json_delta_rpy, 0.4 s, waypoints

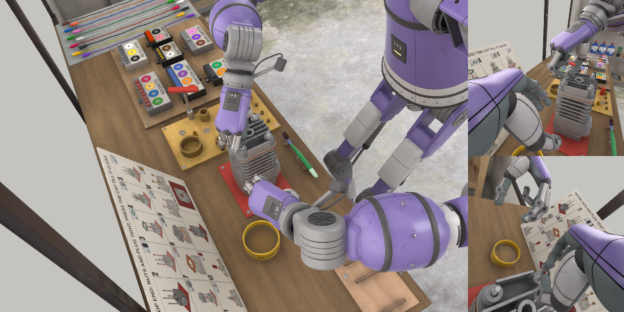R 500 34 216, 3 1 -100, 71 71 3, 5, tips 18 32 107, 19 60 108, 6 43 65, -10 42 58. L 488 178 215, -40 -48 -78, -64 76 -13, 49, tips 15 -15 124, 24 -78 126, 6 -79 125, -10 -41 66. Base. Camera 678 537 891, -18 -57 -80, -89 43 -11

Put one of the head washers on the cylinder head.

{"right": {"position": {"x": -0.1, "y": -1.4, "z": -4.3}, "grip": 0.00, "thumb": {"thumb_x": -0.1, "thumb_y": 2.6, "thumb_z": -1.8}, "index": {"index_x": 0.1, "index_y": -3.4, "index_z": -1.9}, "middle": {"middle_x": 0.0, "middle_y": 0.0, "middle_z": -0.1}, "ring": {"ring_x": 0.0, "ring_y": -0.5, "ring_z": 0.7}}, "left": {"thumb": {"thumb_x": 0.0, "thumb_y": 0.6, "thumb_z": 0.0}, "middle": {"middle_x": 0.0, "middle_y": 0.0, "middle_z": 0.1}, "ring": {"ring_x": 0.0, "ring_y": -0.2, "ring_z": -0.6}}, "base": {"forward": 0.0, "left": 0.2, "turn_left": 0.0}}
